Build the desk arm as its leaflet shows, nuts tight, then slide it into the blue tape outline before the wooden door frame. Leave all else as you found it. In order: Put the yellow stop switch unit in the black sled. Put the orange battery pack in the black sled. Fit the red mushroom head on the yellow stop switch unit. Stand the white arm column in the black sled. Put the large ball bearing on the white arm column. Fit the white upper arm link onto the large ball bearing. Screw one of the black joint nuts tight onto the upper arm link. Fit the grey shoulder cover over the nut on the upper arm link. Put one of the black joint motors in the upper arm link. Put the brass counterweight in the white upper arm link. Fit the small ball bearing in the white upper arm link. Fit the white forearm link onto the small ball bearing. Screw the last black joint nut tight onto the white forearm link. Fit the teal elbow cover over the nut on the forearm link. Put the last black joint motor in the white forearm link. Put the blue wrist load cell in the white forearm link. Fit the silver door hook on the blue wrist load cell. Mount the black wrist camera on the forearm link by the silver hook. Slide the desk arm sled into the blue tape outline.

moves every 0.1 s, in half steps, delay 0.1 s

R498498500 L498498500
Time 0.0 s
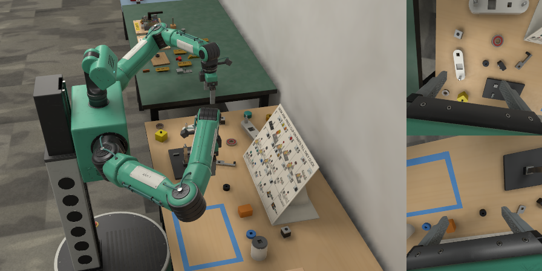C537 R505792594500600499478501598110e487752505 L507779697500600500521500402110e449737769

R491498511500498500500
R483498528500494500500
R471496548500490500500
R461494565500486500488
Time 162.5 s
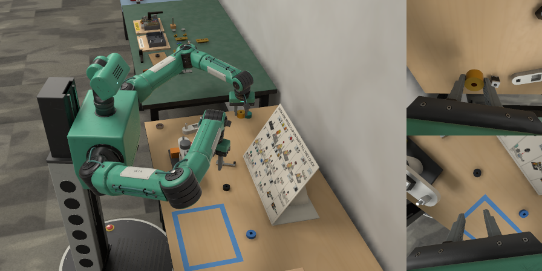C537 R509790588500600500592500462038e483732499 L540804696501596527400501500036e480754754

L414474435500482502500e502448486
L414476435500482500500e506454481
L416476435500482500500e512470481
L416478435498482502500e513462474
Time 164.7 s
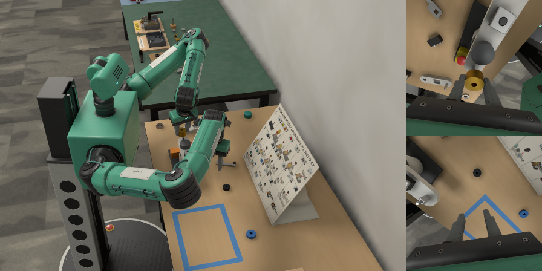C537 R509790588500600500592500462038e483732499 L477794650489596524411501455036e491726728

hold
hold
L500502500
L504508500
L504510500500500502500
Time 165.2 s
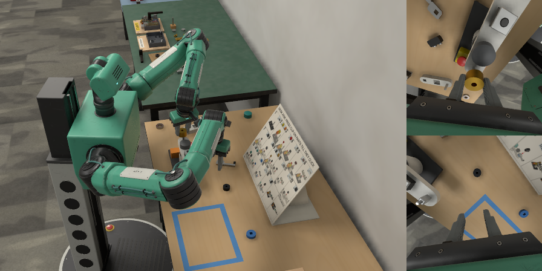C537 R509790588500600500592500462038e483732499 L478795650489596524411501455036e491727728

L500510500
L498510500
L496512500
hold
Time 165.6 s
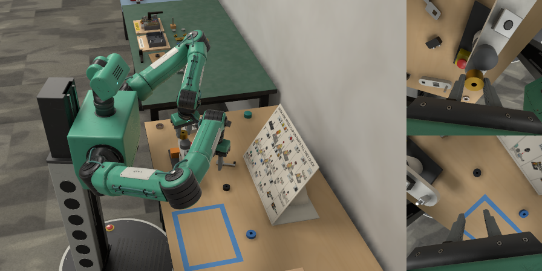C537 R509790588500600500592500462038e483732499 L478798650488596524411500455036e493729728

hold
L498498500
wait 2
L498502500
L498508500
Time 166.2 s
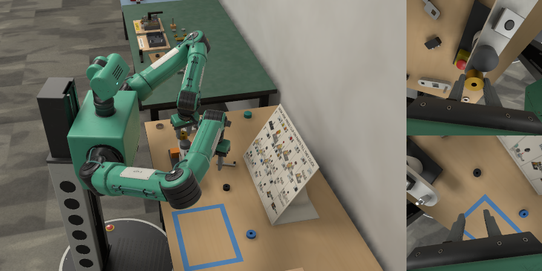C537 R509790588500600500592500462038e483732499 L478799650488596524411500455036e493729728

L498512500
L498512500
L498506500
hold
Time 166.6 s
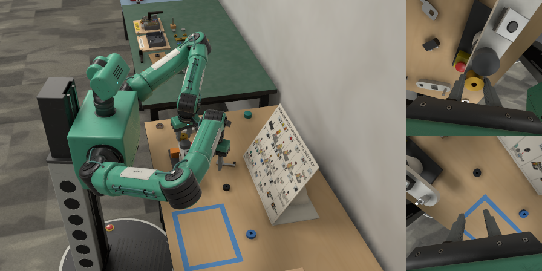C537 R509790588500600500592500462038e483732499 L478801650488596524411500455036e494731728

hold
L498500500500500500511
hold
hold
hold
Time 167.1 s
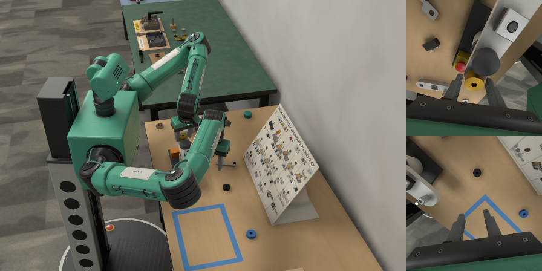C537 R509790588500600500592500462038e483732499 L478802650488596524411500455047e494731728

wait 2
L498478498498500498500
L498454498494500497500e479478512
L500434496487500491500e465472530
L499422494479500488500e457478543
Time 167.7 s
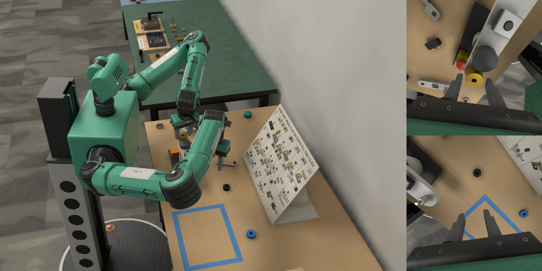C537 R509790588500600500592500462038e483732499 L478797650489597522411500455047e492728729

L501424494477500489500e459488545
L502434496479500490500e464494540
R500500500 L502452496483500492500e473498529
L500470496489500493500
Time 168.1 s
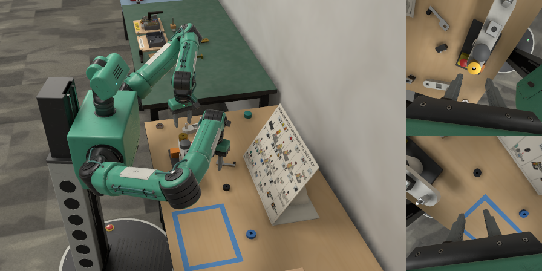C537 R509790588500600500592500462038e483732499 L479780649498600504411500455047e481724740

L498484498494500497500
L498494498
hold
hold
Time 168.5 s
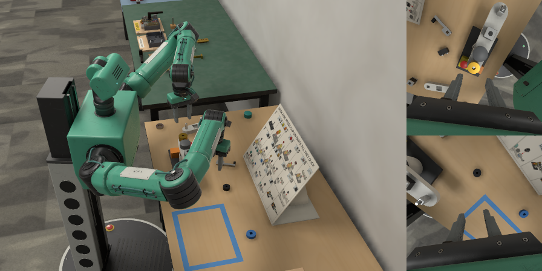C537 R509790588500600500592500462038e483732499 L479777648500600500411500455047e480724741

B499499500
B494494500
B484484499
B473474498
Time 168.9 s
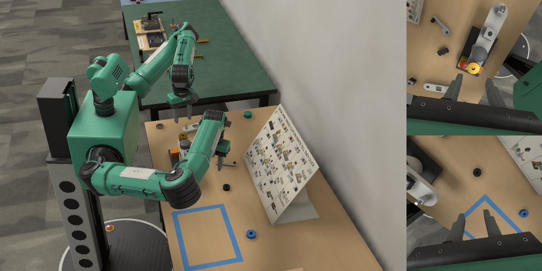C537 R508791587499600500592500462038e480732496 L478777647500600500411500455047e477724738

B465467498
L493496495 B462463498
B465465498
B471471498
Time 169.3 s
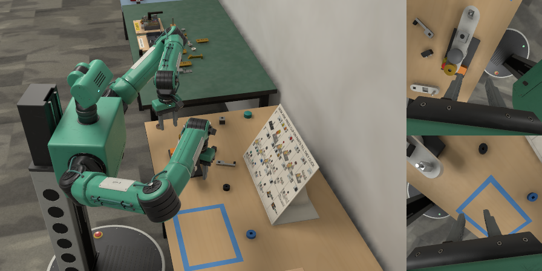C537 R490790571500600500592500461038e463732481 L460776631500600500410501456047e461724723

B480481499
R503500506500500500500 B490491500
hold
hold
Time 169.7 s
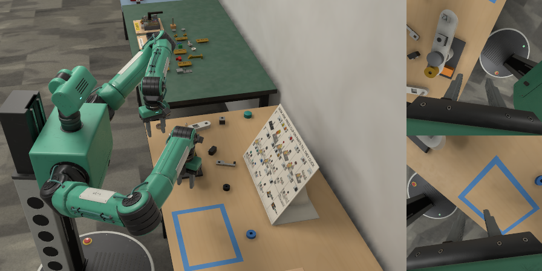C537 R483790564500600501592500461038e457732476 L453777624500600501410500456047e455724718

hold
hold
R511508491
R533520486500498500504
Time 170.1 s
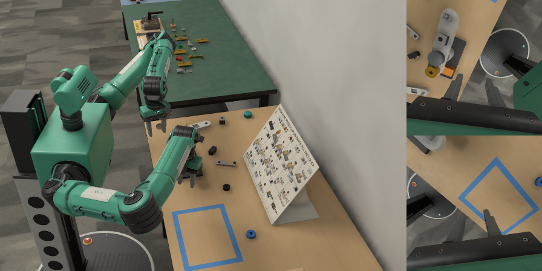C537 R484791564500600500592500461038e457733475 L454777625500600500410500456047e455724718

R552532480
R565540472500498500512 L500500500
R575544467500496498500
R583548464500496498506e514532502
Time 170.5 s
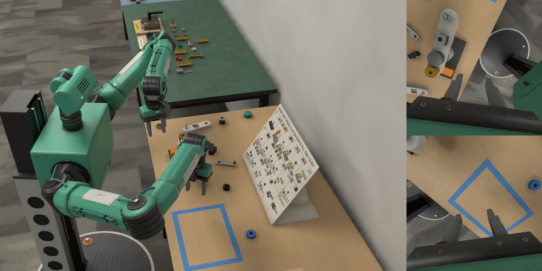C537 R497798559499600500593501463054e459740475 L454777625500600500410500456047e456724718

R583550464
R583550464500498498500
R585550464500496498500
R585550464500496498500
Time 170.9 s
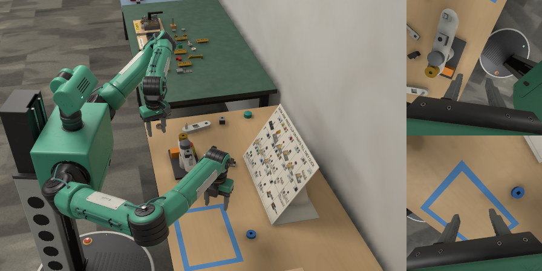C537 R516810552499600501594501465060e463748476 L454777625500600500410500456047e456724718

R585550466500496498500
R581548467
R565538472500498498500e521520528
R550528480500498498500e519516526
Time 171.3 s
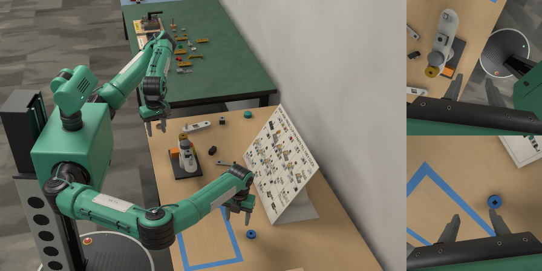C537 R532820545499600501594501467060e467754480 L454777625500600500410500456047e456724718

R537518486
R523512491500498498500
R509506495
hold
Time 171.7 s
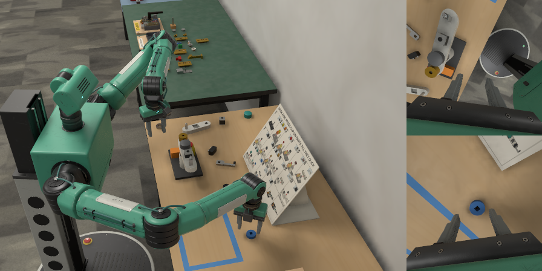C537 R541825541500600501595501468060e469757483 L454777625500600500410500456047e456724718

R498498500
hold
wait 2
R498496502
hold
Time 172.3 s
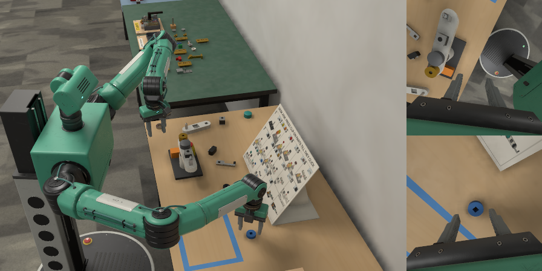C537 R542825541500600500595500468060e470757484 L454777625500600500410500456047e456724718

hold
hold
L506506517500502500500
L512514537500506500500
L518524556500510500500
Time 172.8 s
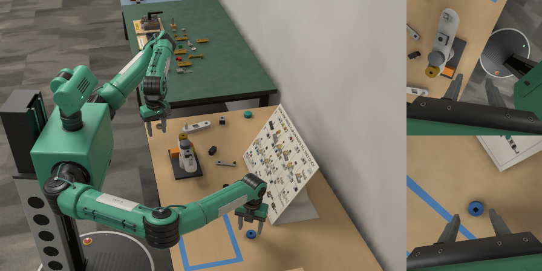C537 R542825541500600501595500468060e470757484 L455777626500600500410500457047e455725719

L524532570500510500505
L523538582500512500500
L520542588502514500505e440566573
R498498500 L516546591502514498500e429564568
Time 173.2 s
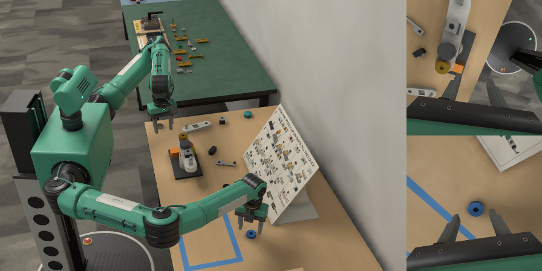C537 R542825541500600500595500468060e470757484 L460784641499600500407499464052e447738733

L513548593502516498504e421564563
L505548594500516500500
L500546591500514500500
L494548591502514498500
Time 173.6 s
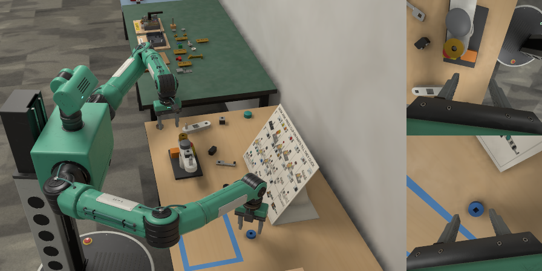C537 R542825542500600500595500468060e470757484 L463797664499600499403499477062e424757751

L488550590502516498500
L482550589502516500500
L478548587502514500500
L473548586502514500500
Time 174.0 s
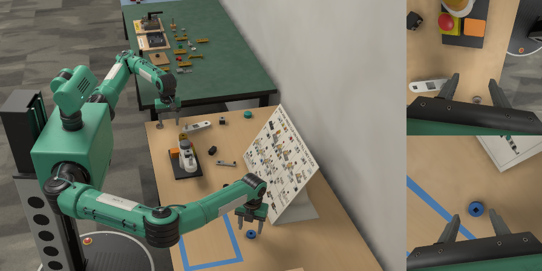C537 R542825542500600500595500468060e470757484 L461807682500600500401500487062e405766756

L467548584502514500500
L463546581502514498500e394540492
L460546577500514498500e396542486
L463538565500512500500
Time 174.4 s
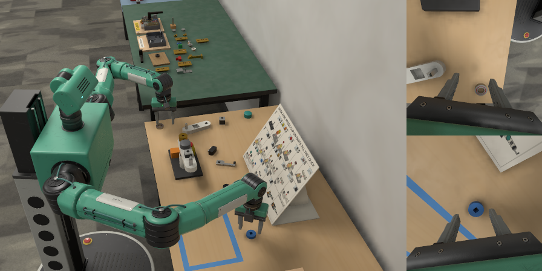C537 R542825542500600500595500468060e470757484 L454819704500600500400500499062e374778756

L469528548502508500500
L478518533502506500500
L484510520
L493504509
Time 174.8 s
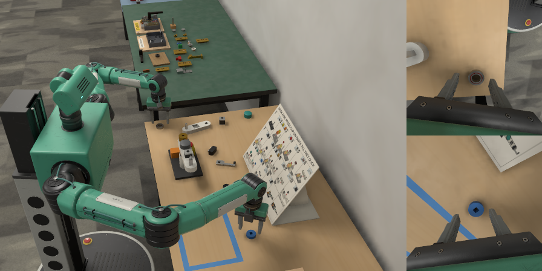C537 R542825542500600500595500468060e470757484 L448825714500600500400500505062e363781753

L496500502
hold
hold
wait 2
L498510496
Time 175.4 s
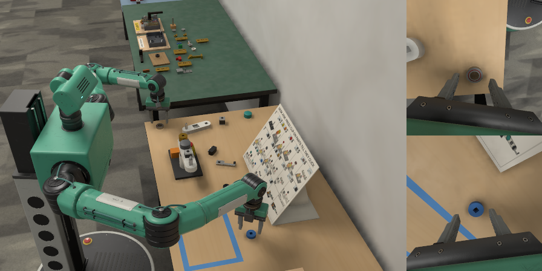C537 R542825542500600500595500468060e470757484 L447826715500600500400500505062e362781753

L497522494
L498522496
L498518498
L500512498
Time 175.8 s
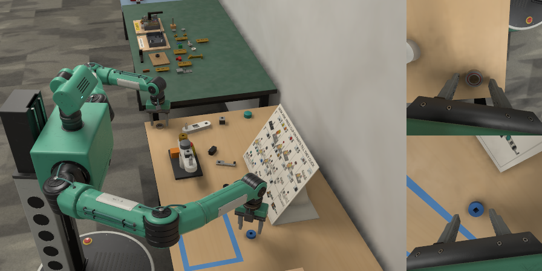C537 R542825542500600500595500468060e470757484 L447830714500600500400500505062e362780753

L498508498
hold
hold
L500498498500500500460
